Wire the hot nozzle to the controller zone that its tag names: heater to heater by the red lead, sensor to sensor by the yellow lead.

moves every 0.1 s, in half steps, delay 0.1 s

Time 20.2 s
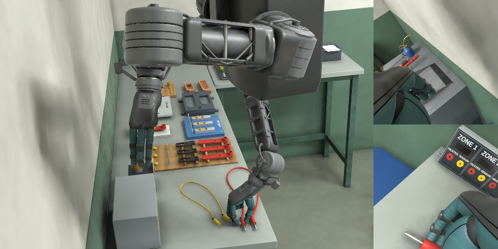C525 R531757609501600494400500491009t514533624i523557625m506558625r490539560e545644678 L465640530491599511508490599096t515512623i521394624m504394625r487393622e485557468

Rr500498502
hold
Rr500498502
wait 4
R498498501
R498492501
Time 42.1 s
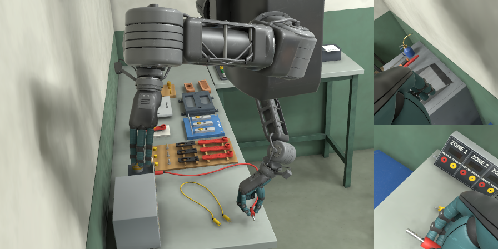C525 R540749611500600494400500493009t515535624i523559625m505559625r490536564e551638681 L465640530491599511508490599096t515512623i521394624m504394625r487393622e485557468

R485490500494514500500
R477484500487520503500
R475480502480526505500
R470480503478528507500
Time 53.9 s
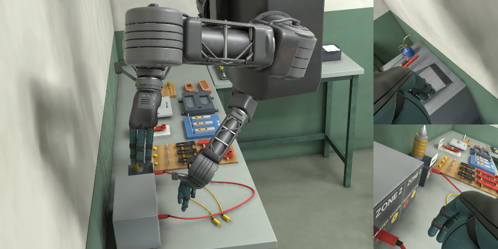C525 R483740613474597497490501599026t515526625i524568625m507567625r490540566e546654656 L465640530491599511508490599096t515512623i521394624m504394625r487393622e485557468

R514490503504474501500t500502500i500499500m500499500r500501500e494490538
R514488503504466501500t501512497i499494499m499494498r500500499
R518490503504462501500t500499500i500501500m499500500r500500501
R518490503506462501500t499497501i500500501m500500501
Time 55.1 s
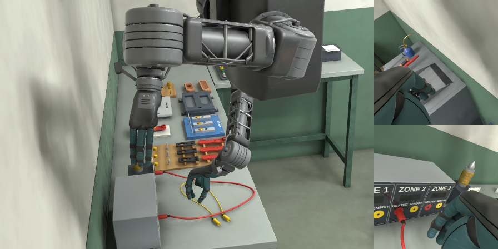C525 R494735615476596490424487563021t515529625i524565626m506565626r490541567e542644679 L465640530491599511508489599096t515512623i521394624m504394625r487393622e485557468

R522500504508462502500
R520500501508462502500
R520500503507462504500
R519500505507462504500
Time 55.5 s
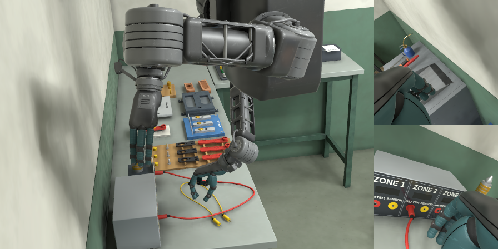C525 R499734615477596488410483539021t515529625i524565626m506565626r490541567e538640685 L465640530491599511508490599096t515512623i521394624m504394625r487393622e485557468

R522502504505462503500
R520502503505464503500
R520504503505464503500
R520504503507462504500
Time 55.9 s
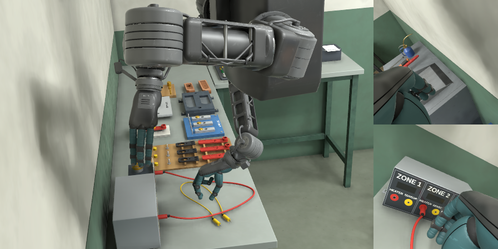C525 R503735616477596486403479513021t515529625i524565626m506565626r490541567e535637690 L465640530491599511508490599096t515512623i521394624m504394625r487393622e485557468

R520504503507462504500
R520504503505462503500e473486518
R520506503505462503500
R519506505506462501500
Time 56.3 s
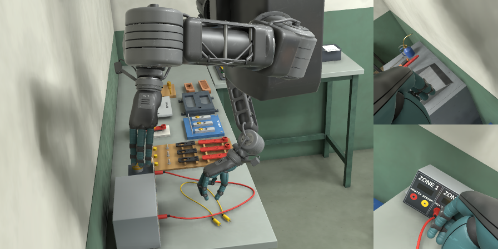C525 R508736617478596485404476484021t515529625i524565626m506565626r490541567e531634694 L465640530491599511508490599096t515512623i521394624m504394625r487393622e485557468

R520506503506462501500
R518508503505464503500
R514508502503470503500
R512504501501480502500
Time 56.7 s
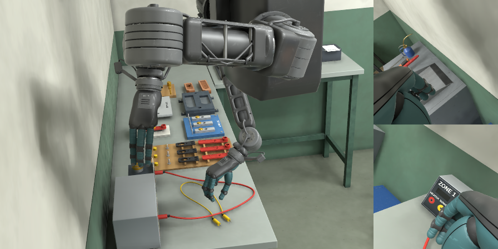C525 R511737618480597484412475461021t515529625i524565626m506565626r490541567e526631696 L465640530491599511508490599096t515512623i521394624m504394625r487393622e485557468

R506502501500490500500
R502500500500496500500
R498500500
hold
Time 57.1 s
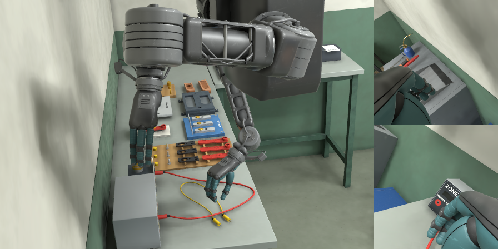C525 R513738618481597482416475452021t515529625i524565626m506565626r490541567e525630697 L465640530491599511508490599096t515512623i521394624m504394625r487393622e485557468

R499502498
R494514490503500495500
R490530481507500487500
R484552473512500478500
R482566475515500473500
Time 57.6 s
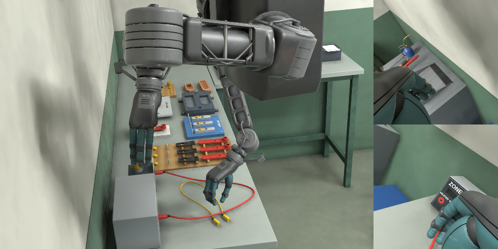C525 R512741616485598485415479451021t515529625i524565626m506565626r490541567e525632696 L465640530491599511508490599096t515512623i521394624m504394625r487393622e485557468

R487564480513498474500
R495554488509498482500
R497538497504500491500
R498522500503500497500
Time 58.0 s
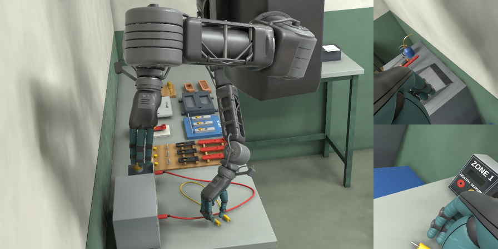C525 R510754612502600494414498449021t515529625i524565626m506565626r490541567e524639689 L465640530491599511508490599096t515512623i521394624m504394625r487393622e485557468

hold
hold
hold
R501502502t500506500i500494500m500495500
hold
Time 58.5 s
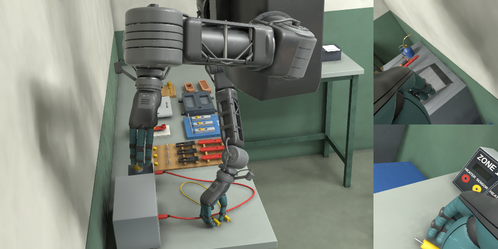C525 R510757612503600495414500449020t515529625i524565626m506564625r490541567e524641688 L465640530491599511508490599096t515512623i521394624m504394625r487393622e485557468

Ri500493500
Rt500506499i499493499m500495500
Ri499493499m500495500
Rt500501500i499497499m500498500
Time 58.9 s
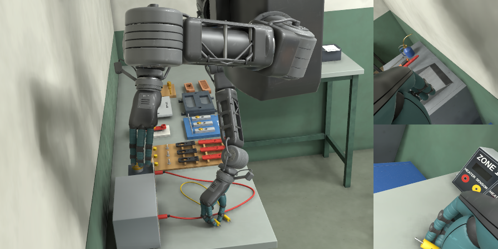C525 R509757612503600495414500449009t515534625i524558626m506558625r490541567e524641688 L465640530491599511508490599096t515512623i521394624m504394625r487393622e485557468

Rt501508497i499496498m500498498r500500499
Rt502516494i498493497m499495497r500500497
Rt503522492i498490496m499492496
Ri498489496r500500497
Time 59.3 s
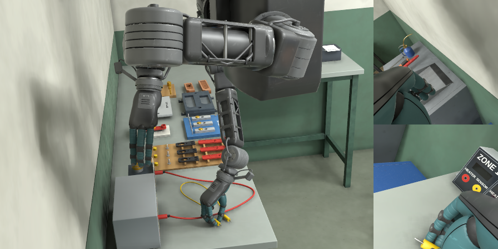C525 R510757612503600495414500449007t515535624i524557626m506558625r490541565e524641688 L465640530491599511508490599096t515512623i521394624m504394625r487393622e485557468

Rt503519493r500500497
Rr500500497
Rt502519493r500500497
hold
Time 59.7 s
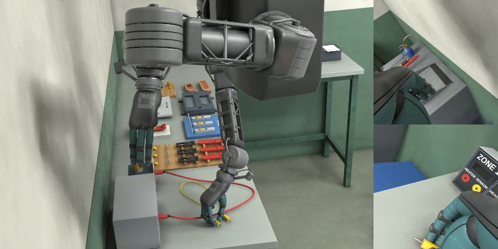C525 R510757612503600495414500449006t515536624i524557626m506558625r490541561e524641688 L465640530491599511508490599096t515512623i521394624m504394625r487393622e485557468

Rr500501497
Ri498492497r500498501
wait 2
Rt503519493r500498502
hold
Ri499493498r500498502
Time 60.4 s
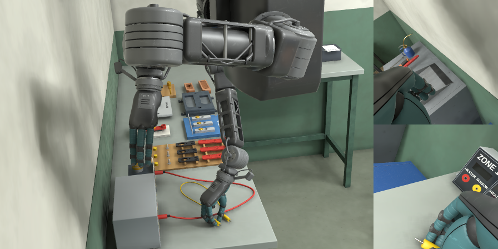C525 R510757612503600495414500449006t514536624i523557626m506558625r490539561e524641688 L465640530491599511508490599096t515512623i521394624m504394625r487393622e485557468

hold
hold
hold
hold
R502496500
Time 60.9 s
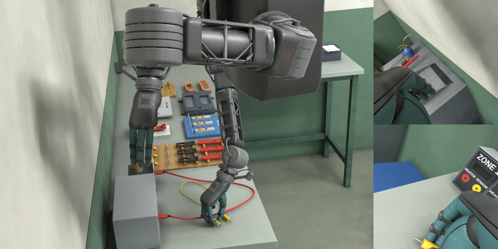C525 R510757612503600495414500449006t515536624i524557626m506558625r490536563e524641688 L465640530491599511508490599096t515512623i521394624m504394625r487393622e485557468

R502490500
R500482500e491490510
R500476502e488486514
R500470500
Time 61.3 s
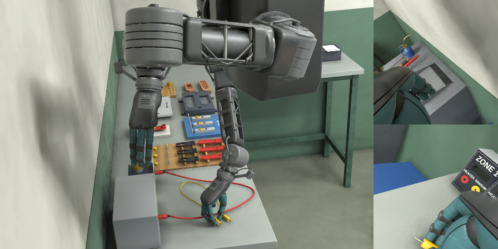C525 R510755612503600495414500449006t515536624i524558626m506558625r490536563e523640689 L465640530491599511508490599096t515512623i521394624m504394625r487393622e485557468

R502468499
R500478500
hold
hold
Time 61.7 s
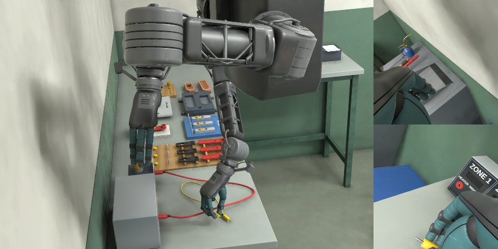C525 R510749612503600495414500449006t515536624i524558626m506558625r490536563e522637692 L465640530491599511508490599096t515512623i521394624m504394625r487393622e485557468

hold
R497494505499508504500
R493486511496516507500
R489480518495522513500
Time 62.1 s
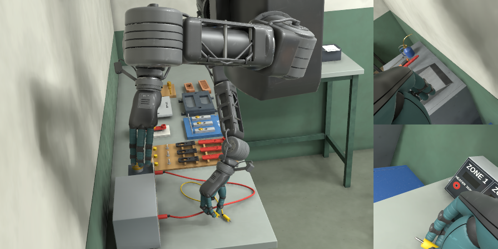C525 R509748612501600494412498453006t515536624i524558626m506558625r490536563e522637692 L465640530491599511508490599096t515512623i521394624m504394625r487393622e485557468

R484478523493528519500
R486478523490530522500
R487480526490530522500
R486482531493530521500
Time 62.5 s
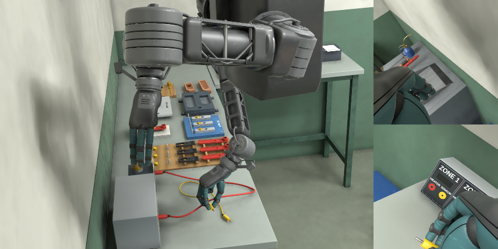C525 R506743617487598489406484471006t515536624i524558626m506558625r490536563e527635693 L465640530491599511508490599096t515512623i521394624m504394625r487393622e485557468

R483484533493532519500
R482486537495536513500
R482486539499538506500
R479488542500538502500
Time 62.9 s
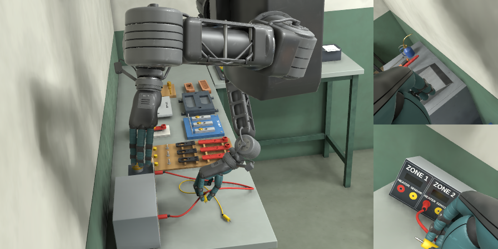C525 R502740624473596490404473497006t515536624i524558626m506558625r490536563e531635692 L465640530491599511508490599096t515512623i521394624m504394625r487393622e485557468

R479490542500538502500
R478492544500538502500e504498501
R480494545498538500500
R478494544498538500500
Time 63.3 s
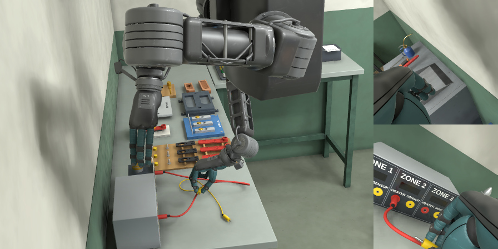C525 R497738634471596497407472524006t515536624i524558626m506558625r490536563e534634693 L465640530491599511508490599096t515512623i521394624m504394625r487393622e485557468

R480496545498540500500
R480498545498540501500
R480500545498538501500
R480502545498538501500
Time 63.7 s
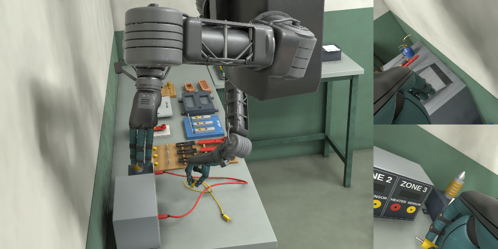C525 R493737644471596503418473550006t515537624i524558626m506558625r490536563e535634693 L465640530491599511508490599096t515512623i521394624m504394625r487393622e485557468

R480504545498538501500
R480506546496538501500
R482506547496538501500
R482508545495538503500e499506496
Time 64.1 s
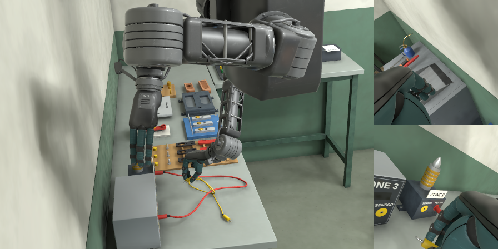C525 R489739653472596508435475572006t515537624i524558626m506558625r490536563e537634692 L465640530491599511508490599096t515512623i521394624m504394625r487393622e485557468

R483510543495538503500
R480510545491536502500
R482512545488534499500
R483514543483534496500
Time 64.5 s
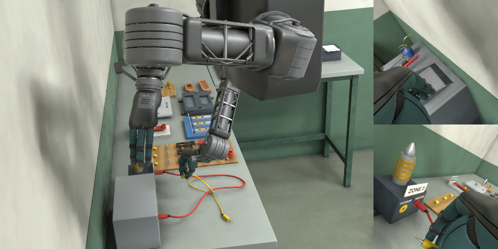C525 R485740662473596511455477586006t515537624i524558626m506558625r490536563e537635691 L465640530491599511508490599096t515512623i521394624m504394625r487393622e485557468

R482514539478532496500
R484516539478530496500
R486518538478530496500e514494502
R490516531484524500500e528502488
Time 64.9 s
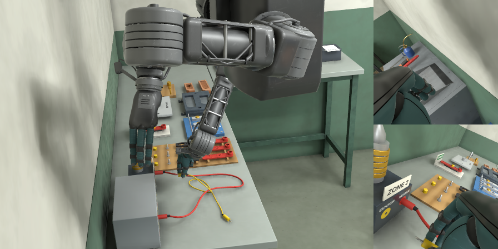C525 R481744671478597501479494598006t515537624i524558626m506558625r490536563e536633693 L465640530491599511508489599096t515512623i521394624m504394625r487393622e485557468

R495512521489518501500e529508483
R497506512496510501500e518506488
hold
hold
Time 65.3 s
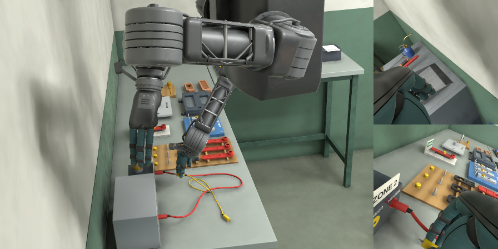C525 R480746675477597497491501600006t515537624i524558626m506558625r490536563e541634691 L465640530491599511508490599096t515512623i521394624m504394625r487393622e485557468

hold
R488504499501500496500
R474506497501500490500
R458506495500500485500
R453506498503500482500
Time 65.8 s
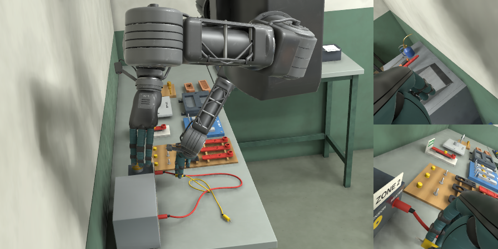C525 R478747675481598497490501600006t515537624i524558626m506558625r490536563e539635690 L465640530491599511508490599096t515512623i521394624m504394625r487393622e485557468

R453506498503500482500
R458504495502500484500
R464502497501502488500
R470500496
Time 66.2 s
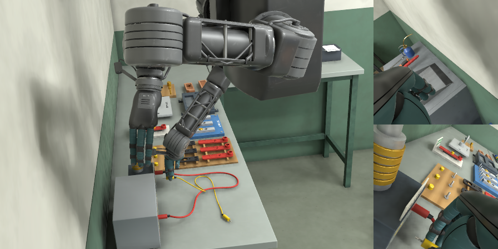C525 R470748674492600499491501600006t515537624i524558626m506558625r490536563e532640687 L465640530491599511508490599096t515512623i521394624m504394625r487393622e485557468

R478500498
R484500500
R488500499
R490500499
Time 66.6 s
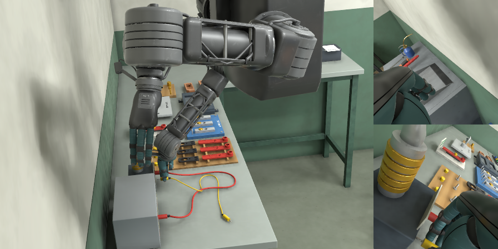C525 R464749673496600499491501600006t515537624i524558626m506558625r490536563e528643685 L465640530491599511508490599096t515512623i521394624m504394625r487393622e485557468

R492500500
Re491498504
hold
hold
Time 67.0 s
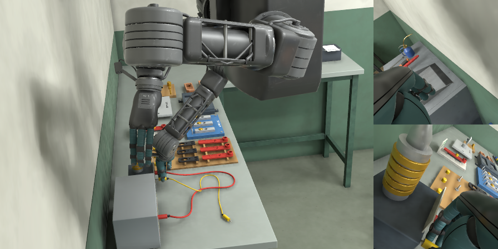C525 R462749673496600499491501600006t515537624i524558626m506558625r490536563e527643685 L465640530491599511508490599096t515512623i521394624m504394625r487393622e485557468

R498500500r500498502
Ri499493498
hold
R492498498508500500500i499494498r500499502
R487498495512500501500r500499502
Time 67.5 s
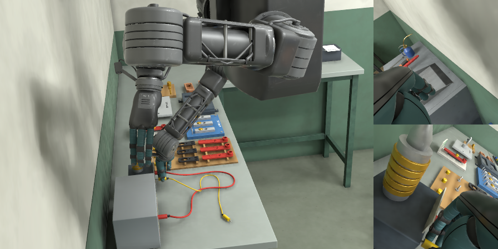C525 R462749673495600499491501600006t515537624i524558626m506558625r490534565e527643685 L465640530491599511508490599096t515512623i521394624m504394625r487393622e485557468

R484498496498500501500r500499502
R487498503484498500500
hold
R490498499501500502500
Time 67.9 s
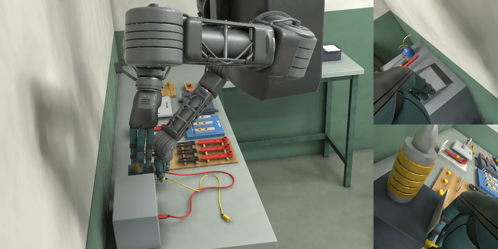C525 R461749673496600498491502600006t515537624i524559626m506558625r490533567e526643685 L465640530491599511508489599096t515512623i521394624m504394625r487393622e485557468

hold
R492498498
hold
hold
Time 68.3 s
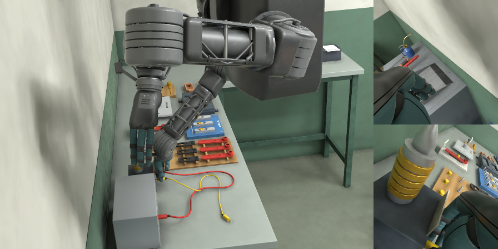C525 R460748673495600499491501600006t514537624i524558626m506559625r490533567e526643685 L465640530491599511508490599096t515512623i521394624m504394625r487393622e485557468

R496500499t503513495i499495498m500493497
R500500500t501505499i500498500m500498499
R504502499499500504500t500499500i500501500m500501500
R508504500500498508500t500497500i500503500m500503500
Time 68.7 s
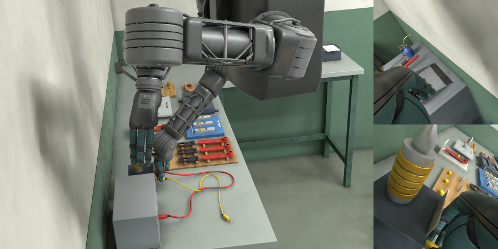C525 R461749673495600499491501600008t514536624i524559627m506559625r490533567e526643685 L465640530491599511508490599096t515512623i521394624m504394625r487393622e485557468

R515506500499498510500t500495500i500505500m500505500
R516508500500500508500i500504500
R510504501499500506500t500498500i500504500m500501500r500501500
R504502499t501499500i499501499r500504500
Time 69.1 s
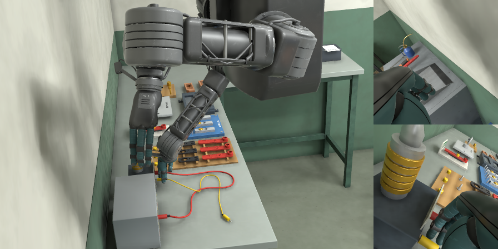C525 R463750673489599498490501600016t514532624i524563627m506564625r490533567e529643685 L465640530491599511508490599096t515512623i521394624m504394625r487393622e485557468

Rt501499500r500504500
Ri500499499r500504500
Rt500504501i500494500m500495500r500504499
Rt500503501
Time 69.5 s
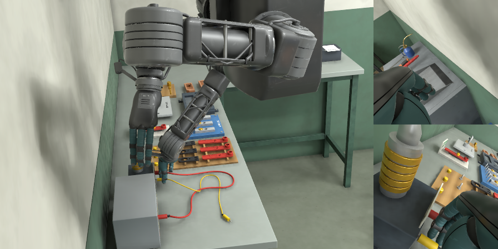C525 R463750673488599497490501600017t515531624i524564625m506563625r490538567e530642685 L465640530491599511508490599096t515512623i521394624m504394625r487393622e485557468

Rt500504500i500494500m500495500
Rt500506500i500498500m500495500
Rt500501500m500495500
Rt501507497i499494498m500497498
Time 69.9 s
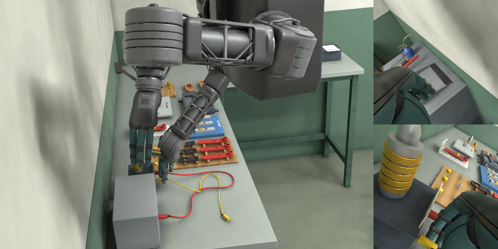C525 R463750673488599497490501600009t515535625i524560626m506557626r490540566e530642685 L465640530491599511508490599096t515512623i521394624m504394625r487393622e485557468

Rt502521491i498487495m499491494r500500498
Rt504532485i497483493m499487492r500500497
hold
Rt504533484i496481492m499486493r500500497
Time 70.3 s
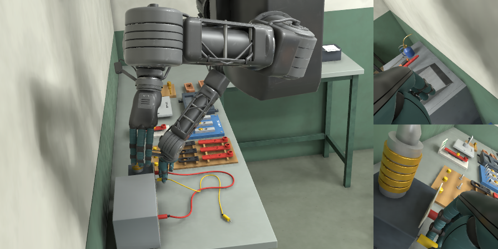C525 R463750673488599497490501600005t515537624i524558626m506556624r490540564e530642685 L465640530491599511508490599096t515512623i521394624m504394625r487393622e485557468

Rt504533483m499485492r500500497
Rt505534483
Rm502485492r500500497
hold
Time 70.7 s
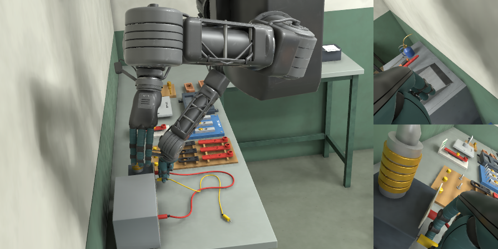C525 R463750673488599498490501600004t515537624i526558626m501555624r490540561e530642685 L465640530491599511508490599096t515512623i521394624m504394625r487393622e485557468

R496498499t505535482r500501497
R491496496
R483494494501500504500
R475494492i494481492r499501499
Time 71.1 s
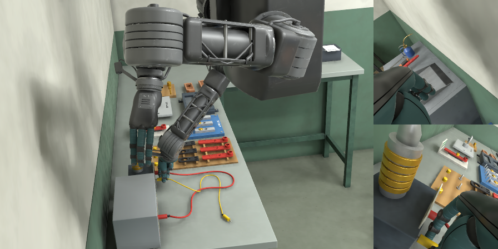C525 R463750673488599498491501600004t515537624i526558626m501554624r490541557e530642685 L465640530491599511508489599096t515512623i521394624m504394625r487393622e485557468

R469492490499498506500
R467492492
R467492494503498505500t507534483i499479491r500501499
R465492491509500506500
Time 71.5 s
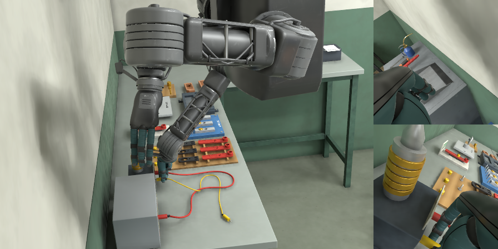C525 R462749672487599498490501600004t511538623i519559626m500555625r489542556e529643684 L466640530491599511508489599096t515512623i521394624m504394625r487393622e484557468

R465492491509500506500
R467492494497498505500
R468492498
R472492497501500504500e489500503
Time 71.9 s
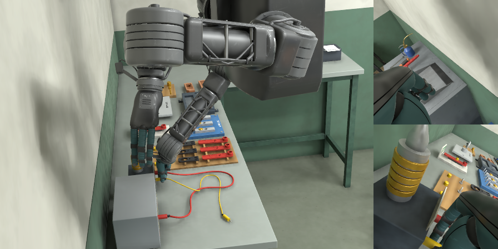C525 R461749672486599500490498600004t510539623i518560626m500557625r490543556e529644683 L466640530491599511508489599096t515512623i521394624m504394625r487393622e485557468

R478494496507500504500
R485496500498500501500
R495498503490500499500
R505500503490500498500
